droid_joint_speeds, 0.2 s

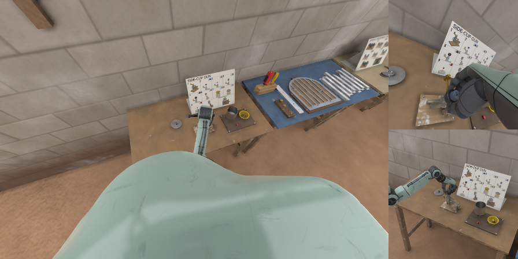R joints 31 9 103 0 -75 0, 566 -270 163, 0 0 -100, 86 -51 0, 29, tips 15 32 148, 32 78 150, 8 81 149, -13 52 67. Torso joints 819. Base. Camera 92 -23 942, 46 -18 -87, -36 -93 0

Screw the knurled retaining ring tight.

[-0.20, -0.01, 0.02, -0.55, -0.06, 0.80, 0.88, 0.000, 0.000, 0.000, 0.000, 0.000, 0.000, 0.000, 0.000, 0.000, 0.000, 0.000, 0.000, 0.000, 0.000, 0.000, 0.00]
